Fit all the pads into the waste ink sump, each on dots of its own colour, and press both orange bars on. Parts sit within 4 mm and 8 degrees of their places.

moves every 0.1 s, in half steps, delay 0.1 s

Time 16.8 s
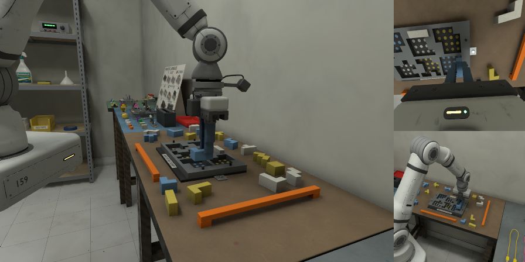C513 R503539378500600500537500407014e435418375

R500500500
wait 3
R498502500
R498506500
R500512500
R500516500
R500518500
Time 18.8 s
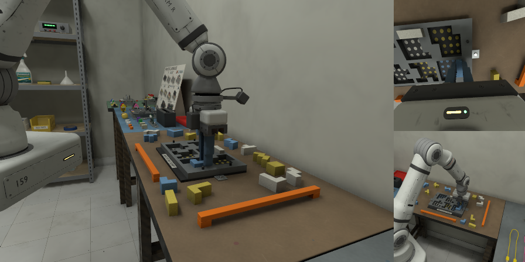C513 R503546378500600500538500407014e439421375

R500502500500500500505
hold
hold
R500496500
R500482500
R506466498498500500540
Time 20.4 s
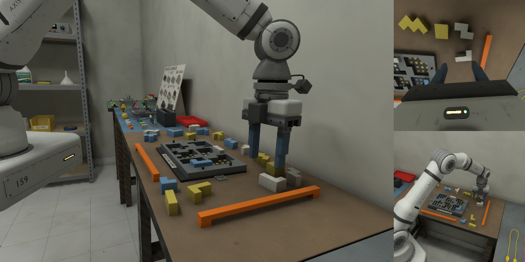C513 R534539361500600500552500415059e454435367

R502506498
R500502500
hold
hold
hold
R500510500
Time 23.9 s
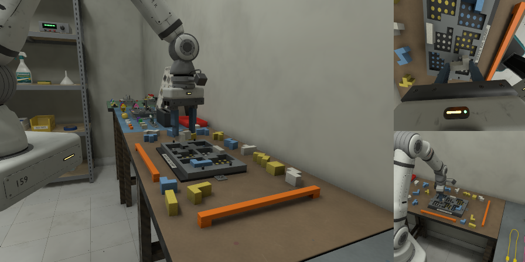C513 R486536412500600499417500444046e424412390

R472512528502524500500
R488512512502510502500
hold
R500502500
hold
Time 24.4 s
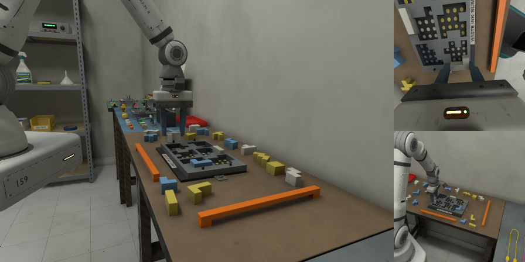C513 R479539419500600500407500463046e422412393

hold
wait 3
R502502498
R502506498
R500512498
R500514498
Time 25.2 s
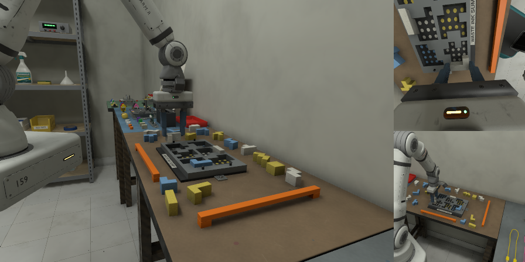C513 R479540419500600500407500462046e422412393

R500516500
R500518500
R498518500
R500516500
R500514500
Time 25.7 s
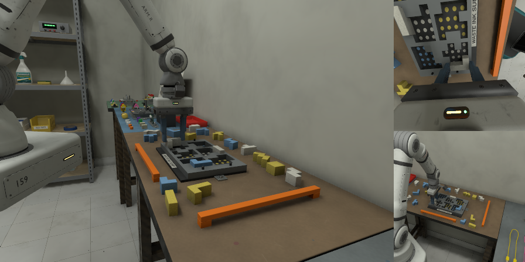C513 R479544418500600500407500462046e425414394

R500510500
hold
hold
R500502500500500500510
R500502500500500500505
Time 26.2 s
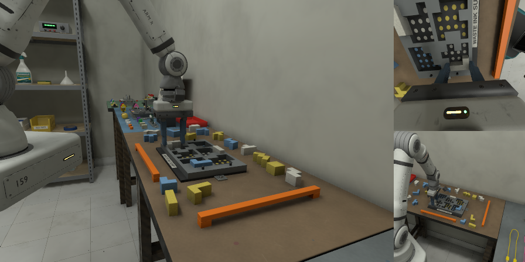C513 R479546418500600500407500462046e427415395

hold
hold
hold
hold
R498488500
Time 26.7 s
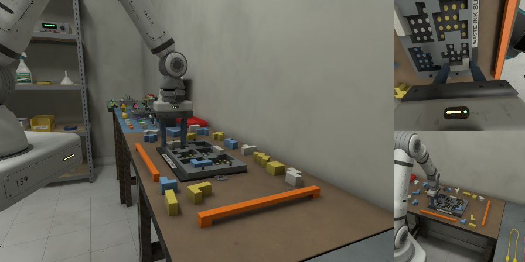C513 R479547418500600500407500462051e427415395

R498472502500498500500
R488460518500490498496
R471456544500474500500
R453466569498462500500
R445484585498454500496
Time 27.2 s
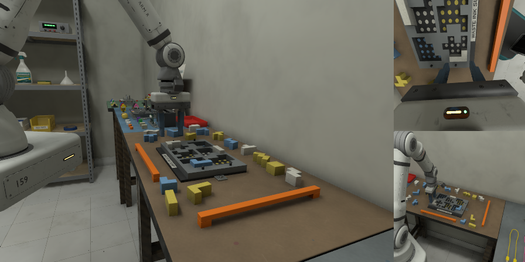C513 R476539423500600500411500454047e420412395

R441496591500450500500
R441500591502448500500
R441500589502450502500
R441502591500450502500
R447508583500454500500
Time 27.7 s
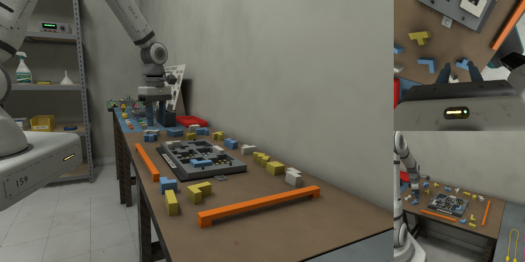C513 R460537446500600500441500419043e413411404

R455514567500462500500
R469516544500474502500
R486514522502488502500
R496510508502496500500
hold
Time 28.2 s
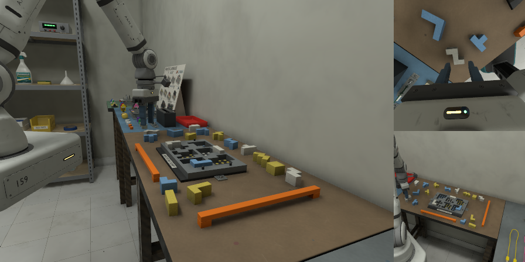C513 R450540462500600500468500405043e410414413

hold
hold
hold
hold
R502510498
R502522498500502500500
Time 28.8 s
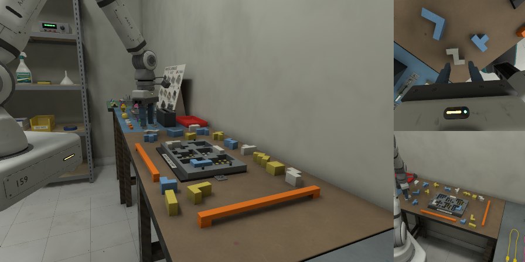C513 R450541462500600500468500405043e410414413

R502532500
R500532500500500500484
R500522500
R500510500
hold
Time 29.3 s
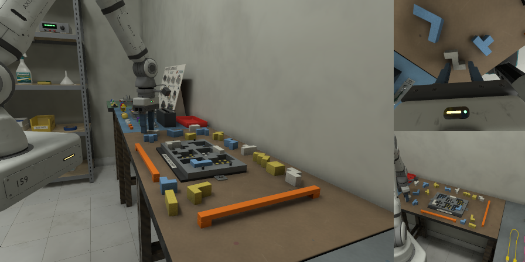C513 R450548462500600500467500405039e414417416

hold
hold
R500500498500500500496
hold
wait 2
R500482500
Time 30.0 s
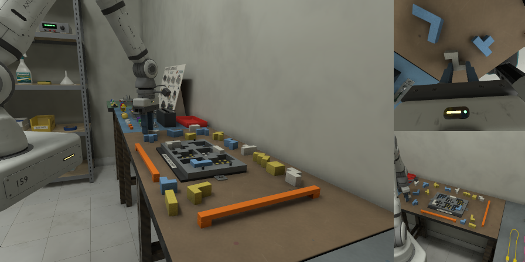C513 R450548462500600500467500405030e414417417

R504460496
R522444476500492500500
R541444449500484500500
R561464427500476500500
R571486413498472500500
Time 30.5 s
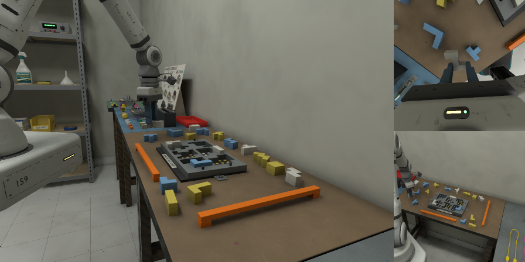C513 R456537454500600501475501403030e411412409

R575498409498470500500
R577500409498470500500
R577502407498470498500
R577502407498470498500
R577500407498470500500
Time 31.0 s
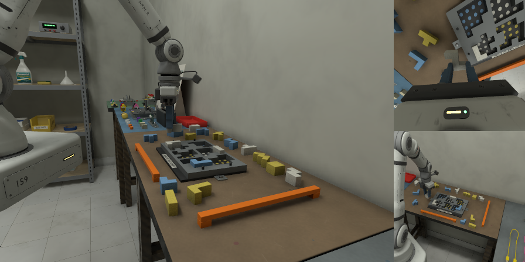C513 R477536430500600500504500400030e419412398

R577500407498470500500
R577502409498472498500
R573504413498472498500
R563508425500474500500
R551512439500480500500
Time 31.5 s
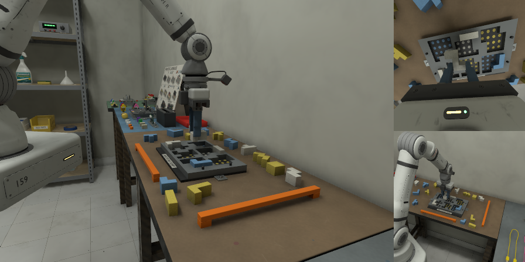C513 R497536406500600500530500405030e430416388

R529512464498488498500
R512510486
R502506498
hold
hold
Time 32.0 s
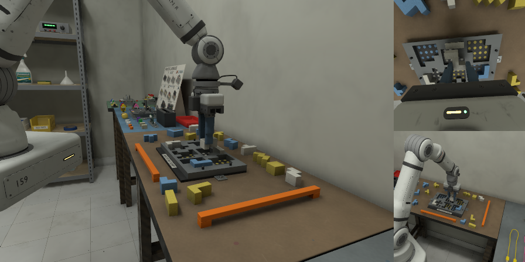C513 R503539399500600500537500407030e435419385

hold
R500500500
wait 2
R500502500
R500506500
R498512500
R498516500
R500518500
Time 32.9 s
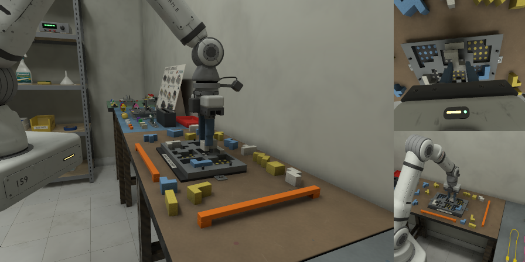C513 R503541399500600500537500407030e436419385

R500518500
R500516500
R498516500
R500512500
R500508500
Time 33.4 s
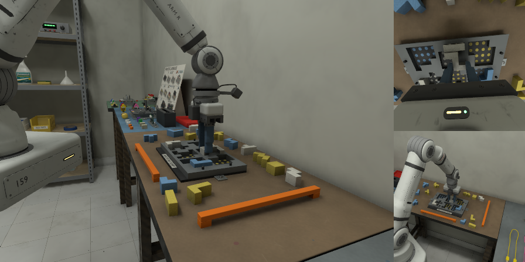C513 R503545399500600500537499407030e439421386

R500504500
hold
hold
R500502500500500502510
R500502500500500500505
R500502500500500500500
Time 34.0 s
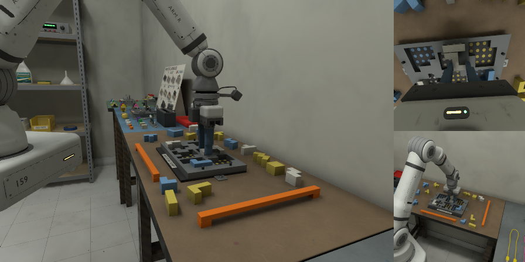C513 R503546399500600500537500407031e439422386

hold
R500490500
R500474500
R514460508500500500508
R540452519500498500500
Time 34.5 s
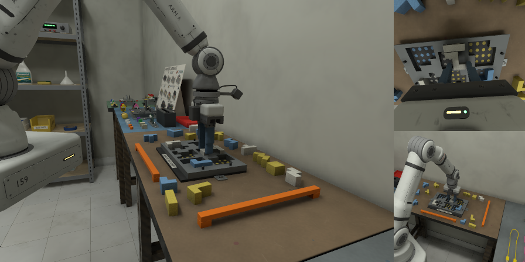C513 R503544399500600500537500407035e438421386

R564464533
R581482541500498500500
R589496545500496500500
R591502545
R581508541500498500500
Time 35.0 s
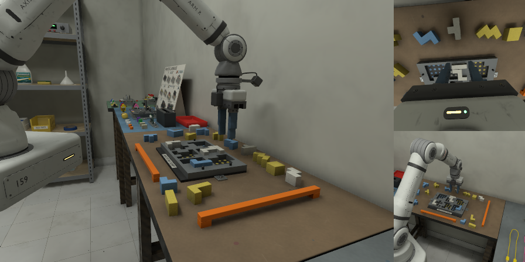C513 R521537408500600500540500408043e445427390

R567514535500498498500
R544518523
R522514510
R506508502
hold
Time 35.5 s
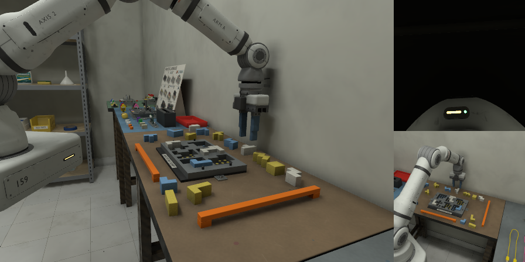C513 R536540416500600499541500409043e456440394

hold
hold
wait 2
R500512500
R500524502
R500532502
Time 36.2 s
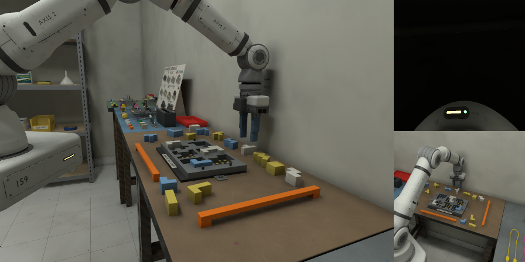C513 R536541416500600500541500409043e456441394

R500530500500498500485
R500520498
R500510500
R500504500
hold
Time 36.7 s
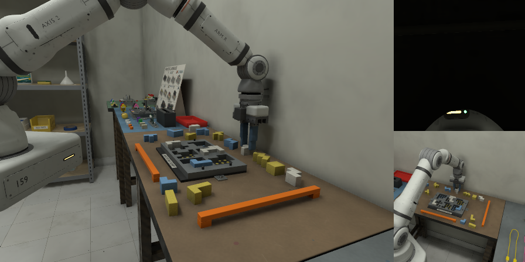C513 R536548416500600500542500409031e458443395

hold
R498502500500500500496
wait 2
R498484500
R494462500500506500500
R476444500502524500500
R454442499502544500500
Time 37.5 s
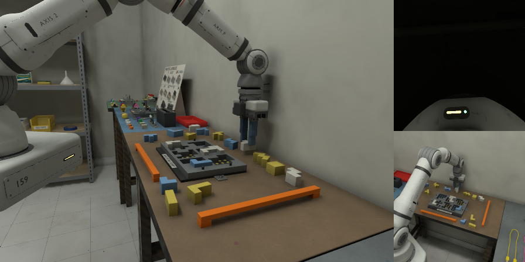C513 R535542416500600500538500407030e457441395

R434462497500562500500
R422486497500574502500
R416498499500578502500
R416500499500580500500
R416498497502580500500
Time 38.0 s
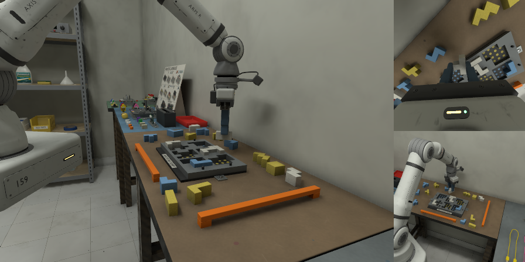C513 R515536416500600500475500403030e444427393

R418498497502580500500
R418500497500578500500
R420502497500576500500
R432506497502566500500
R446510499502552502500
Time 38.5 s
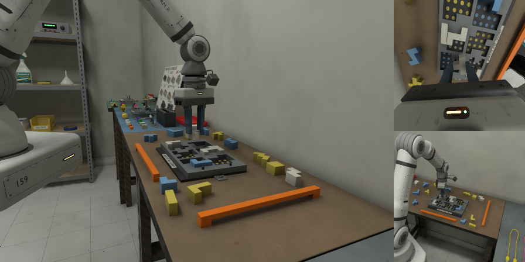C513 R493536414501600500417501444030e430416391

R468514500500532502500
R486512500500514500500
R496506498500504500500
hold
hold
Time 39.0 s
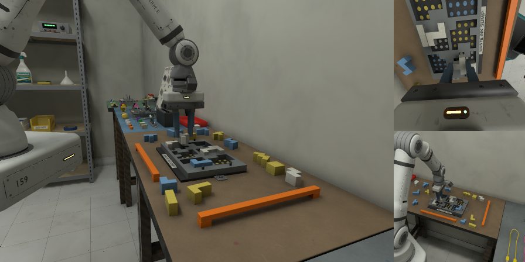C513 R487539414500600500407500463030e426414391

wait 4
R500502500
R500506500
R500510500
R500514498
R500518498
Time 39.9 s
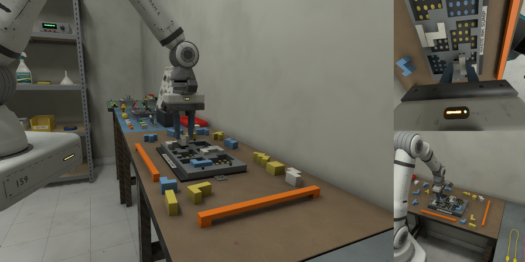C513 R487541414500600500407500462030e427415391

R500518500
R500518502
R500516500
R500512500
R500508500
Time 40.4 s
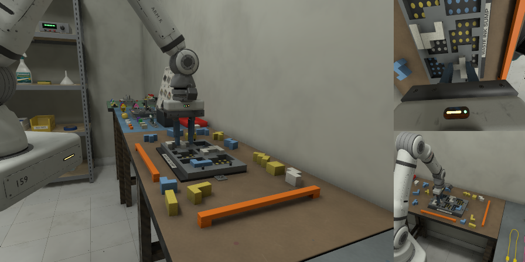C513 R487545414500600500407500462030e430417393

R500504500
R500502500
hold
hold
R500500500500500500510
R500500500500500500505
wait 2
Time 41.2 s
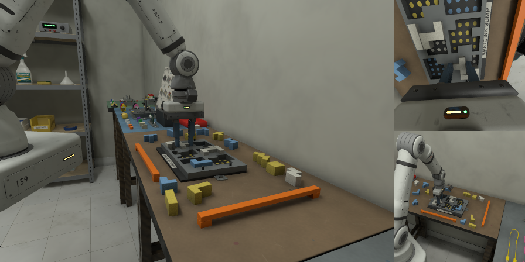C513 R487546414500600500407500462035e431417393

R500490500
R500470502
R502456526500500500524
R507456564
R511468598500502500500
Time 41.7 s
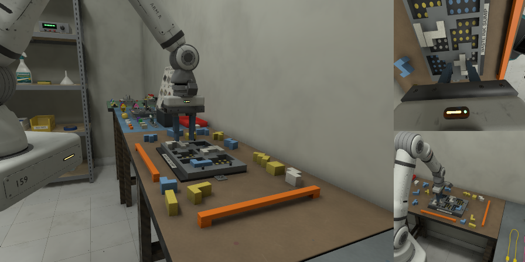C513 R488541416500600500407500462035e428415393

R512486616
R512498624
R514502626500502500500
R514500624
R514500624502502500500
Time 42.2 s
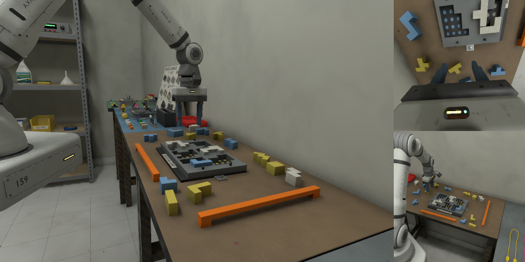C513 R491537447500600499407500464059e430421407

R514502624
R514502624
R512506612
R509514592502502500500
R507518562
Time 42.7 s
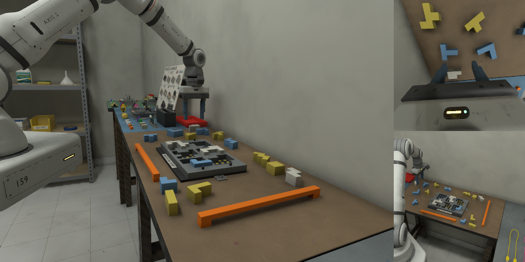C513 R494537480500600499406500465059e434434425

R504516530
R500508510
R500502502
hold
hold
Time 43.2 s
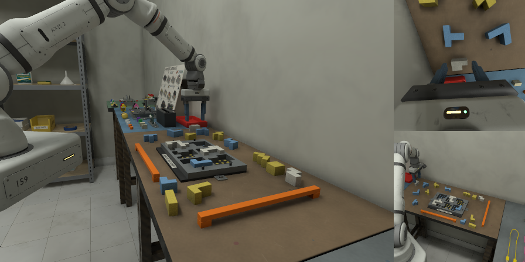C513 R495540489500600500406500465059e436440430

hold
hold
R500512500
R500524500
R502532500
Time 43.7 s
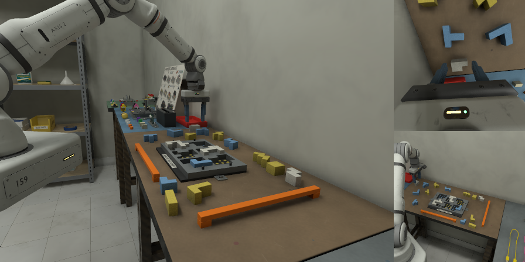C513 R495542488500600500406500465059e436441430

R502530500500500500484
R500522500
R498512500
hold
hold
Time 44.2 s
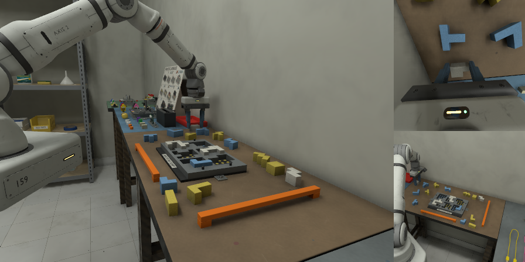C513 R495548488500600500406500465047e438444431

hold
R500500500500500500496
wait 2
R500480500
R502460498500496498500
R502444482500478498500
R501444462498456500500
R505462444498438502500
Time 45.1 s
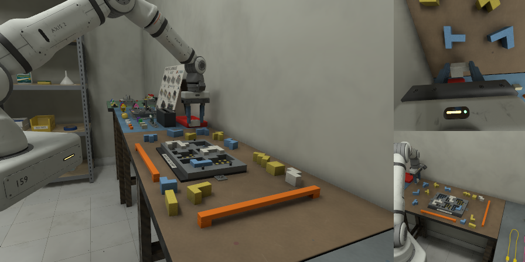C513 R495541487501600500409501459046e436440429

R507486436498424502500
R505498432500420500500
R505498430500420500500
R505498430498418500500
R505500432498418500500
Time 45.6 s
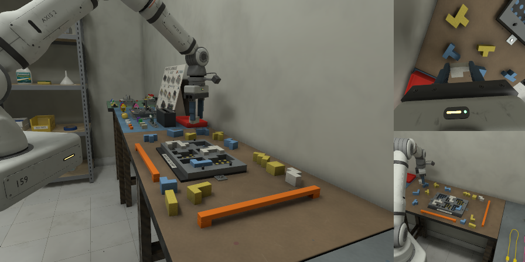C513 R497536470500600500455500411046e435431419

R505500432498418500500
R505500430498418500500
R507500432498418500500
R505500432498420500500
R505498432500420500500
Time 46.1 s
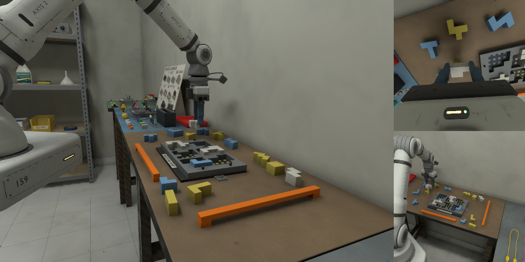C513 R498536451500600500531500405046e434425409

R505498430498418500500
R505498430498418500500
R505500432498418500500
R505500432498418500500
R505500432498418500500
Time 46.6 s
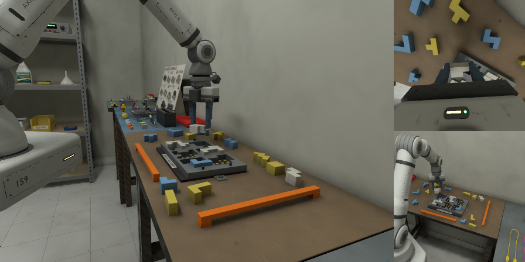C513 R500536432500600500588500453046e434421400

R505500432498420500500
R505502434498422500500
R505506444500432500500
R503510454500446502500
R502512472498468500500
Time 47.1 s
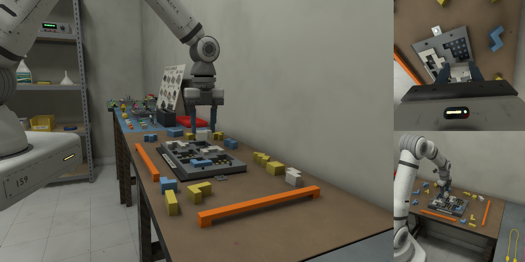C513 R502537415500600500597500523046e434419392

R500512490498486500500
R500506498
hold
hold
hold
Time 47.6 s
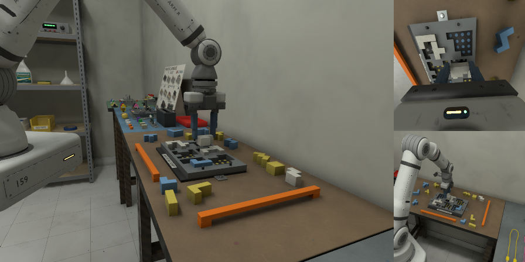C513 R502539411500600500593500537046e435420391

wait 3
R498504502
R496508502
R496514500
R498516500
R500518500
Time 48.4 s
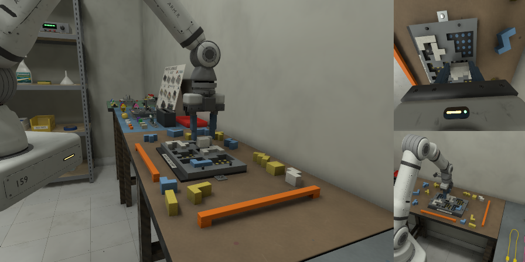C513 R501541411500600500593500537046e436420391

R500518500
R500518500
R500516500
R500512500
R500510500
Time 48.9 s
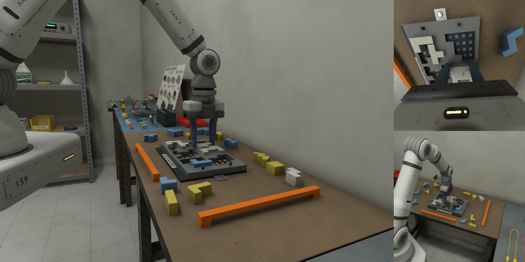C513 R502546411500600500593500537046e438422392

hold
hold
R500500500500500500510
R500500500500500500505
hold
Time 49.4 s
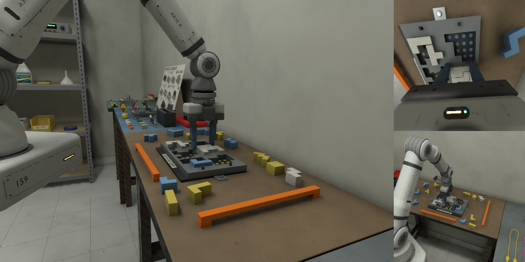C513 R502547411500600499593500537048e439423392

hold
hold
hold
R500496500
R498482500
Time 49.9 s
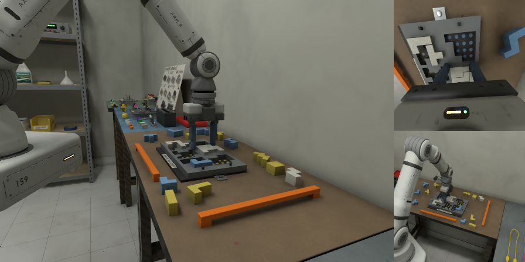C513 R502547411500600500593500537051e439423392

R496466506500498500496
R484456528500494500500
R471454556500490500496
R457470579500486500500
R451488589502484500496
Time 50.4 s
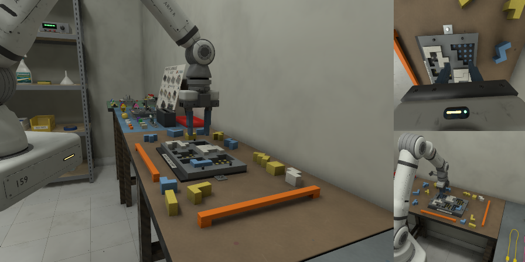C513 R497537420500600499591500542043e433419393

R449500593502484500500
R449500595500484500496
R449500595500482500500
R449500595500482500496
R449502593502484500500
